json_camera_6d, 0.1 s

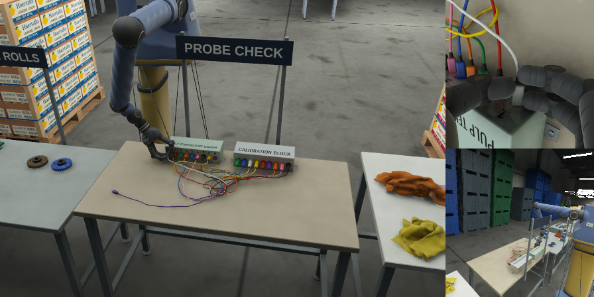R -275 39 1962, 59 75 32, -78 43 45, 3, tips 0 -16 159, 15 7 161, -15 13 160. Base. Camera 1123, 0 -84 -54
{"arm": {"position": [-0.275, 0.039, 1.962], "rotation": [-0.199, 0.512, -0.836, -0.785, 0.428, 0.448], "gripper": 0.003, "thumb": [0.000, -0.016, 0.159], "index": [0.015, 0.007, 0.161], "middle": [-0.015, 0.013, 0.160]}, "base": [0.000, 0.000, 0.000]}

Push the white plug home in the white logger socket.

{"arm": {"position": [-0.274, 0.035, 1.970], "rotation": [-0.198, 0.517, -0.833, -0.785, 0.425, 0.450], "gripper": 0.000, "thumb": [0.000, 0.004, 0.145], "index": [0.015, -0.011, 0.149], "middle": [-0.015, -0.004, 0.151]}, "base": [0.000, 0.000, 0.000]}
